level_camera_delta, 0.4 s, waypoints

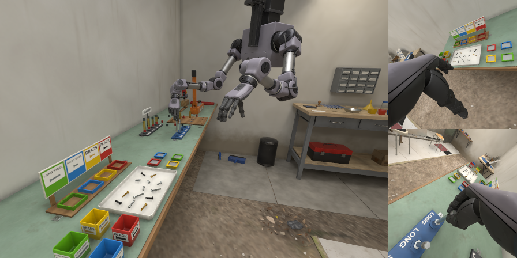R -112 331 1251, 0 100 0, 2 0 -100, 3, tips 15 38 124, 21 56 125, 5 55 125, -12 43 56, -28 40 50. L 161 181 739, 0 100 0, 88 0 47, 96, tips 15 12 123, 26 -105 124, 5 -106 125, -16 -106 122, -40 -102 103. Base. Camera 464, 1 31 95, 100 -2 0

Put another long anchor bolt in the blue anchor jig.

R500511499500497500497t500510497i500497499m500494497r500500500l500500500 L500500501500500500500 B500500500
